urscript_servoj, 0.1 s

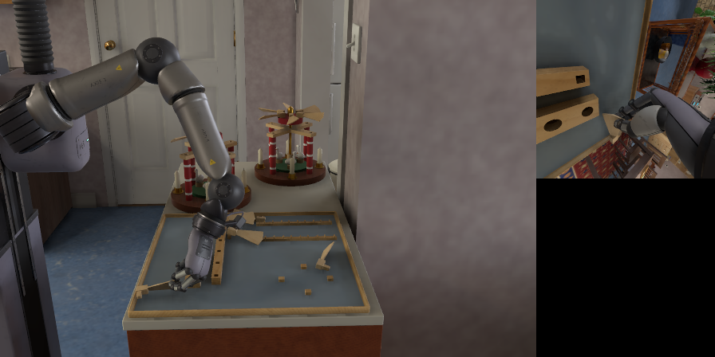R joints 119 -12 -26 99 4 -50 45, 359 -285 40, -70 23 -68, 14 -88 -44, 0, tips 12 34 104, 19 43 106, 5 45 105, -8 34 48. Torso joints 765. Base. Camera 512 -1209 598, 3 94 -35, 100 -3 -1
servoj([2.0706, -0.2087, -0.4547, 1.7318, 0.0678, -0.8710, 0.7909])
rq_move(255)
set_thumb([0.012, 0.034, 0.104])
set_index([0.019, 0.043, 0.106])
set_middle([0.005, 0.045, 0.105])
set_ring([-0.008, 0.034, 0.048])
set_torso([0.765])
set_base([0.000, 0.000, 0.0000])

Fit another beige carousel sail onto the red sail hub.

servoj([2.1729, -0.1964, -0.4090, 1.7341, 0.0974, -0.9837, 0.7565])
set_thumb([0.014, 0.049, 0.098])
set_index([0.018, 0.036, 0.102])
set_middle([0.004, 0.038, 0.101])
